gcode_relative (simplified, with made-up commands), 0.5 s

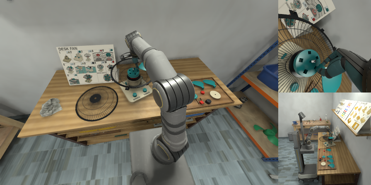R 530 83 214, -16 -19 -97, 99 0 -16, 4, tips 13 27 104, 13 50 105, 5 37 53. Base. Head -9 53. Camera 13 148 607, 60 -9 -79, -15 -99 0

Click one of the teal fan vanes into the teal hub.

G91 G1 X4.0 Y3.1 Z-3.4 A0.4 B-0.3 C0.0 S0.0
